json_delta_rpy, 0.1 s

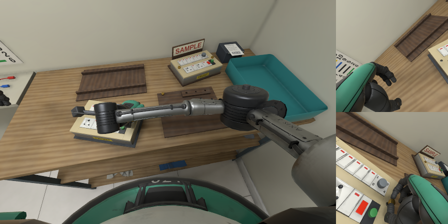R 379 132 67, 0 0 -100, 98 -19 0, 4, tips 18 32 107, 19 58 108, 6 44 67, -10 42 60, -21 41 54. L 357 520 193, 1 -1 -100, -100 1 -1, 36, tips 15 -21 125, 24 -73 125, 7 -72 125, -10 -41 66, -22 -39 60. Base. Head -2 53. Camera 109 -2 529, 55 -2 -84, -3 -100 0

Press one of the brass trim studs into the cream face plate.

{"right": {"grip": 0.01, "ring": {"ring_x": -0.9, "ring_y": -1.1, "ring_z": 1.2}, "little": {"little_x": -0.3, "little_y": -0.1, "little_z": 1.1}}}
